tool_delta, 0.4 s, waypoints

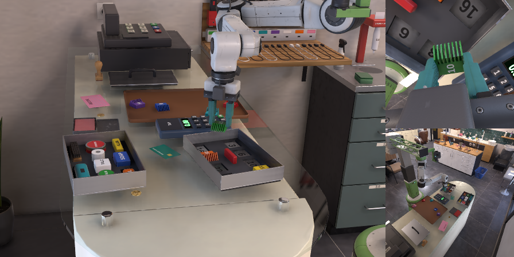R 98 573 1440, 0 100 0, -95 0 31, 39. Base. Camera 1660, 1 38 92, 100 -3 0

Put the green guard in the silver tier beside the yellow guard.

R575399503500500431496 B500500500
